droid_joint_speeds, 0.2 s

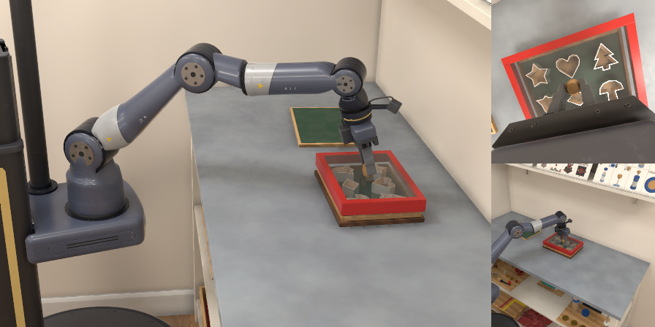R joints 38 56 26 6 83 -24, 613 -396 80, 26 -6 -96, -23 -97 0, 27. Torso joints 360. Base. Camera -252 -1839 856, 33 84 -42, 93 -36 1

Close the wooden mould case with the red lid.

[-0.01, -0.06, 0.18, 0.00, -0.15, -0.01, 0.83, 0.000, 0.000, 0.000, 0.00]
